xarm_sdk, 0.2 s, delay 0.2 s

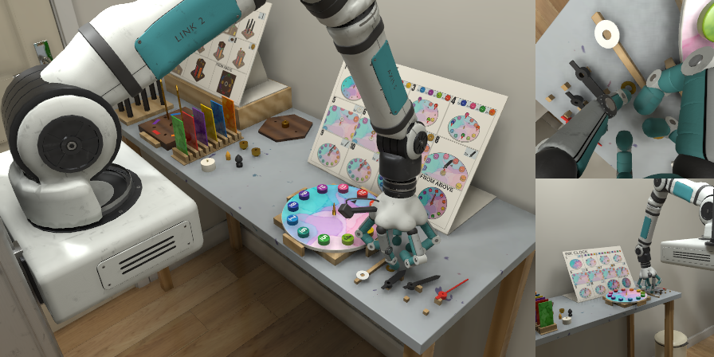R 549 -121 16, -14 -15 -98, 99 2 -15, 20, tips 0 0 147, 26 -8 108, 16 22 109, -16 22 108, -25 -9 109. Base. Camera -62 -584 721, 48 68 -55, 79 -61 -7
arm.set_servo_cartesian([548.8, -120.8, 16.4, -171.5, 8.2, 92.1])
arm.set_gripper_position(110)
arm.move_thumb(0.0, -0.3, 146.6)
arm.move_index(25.7, -8.0, 108.2)
arm.move_middle(16.0, 22.2, 108.6)
arm.move_ring(-16.1, 21.5, 108.3)
arm.move_little(-25.5, -8.6, 108.7)
base.move(0.0, 0.0, 0.0)

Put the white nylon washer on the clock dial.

arm.set_servo_cartesian([576.2, -132.5, 15.5, -171.6, 8.3, 92.1])
arm.set_gripper_position(111)
arm.move_thumb(0.0, 0.0, 147.0)
arm.move_index(25.8, -7.9, 108.1)
arm.move_middle(16.2, 22.2, 109.0)
arm.move_ring(-15.5, 21.4, 107.8)
arm.move_little(-26.3, -8.2, 109.0)
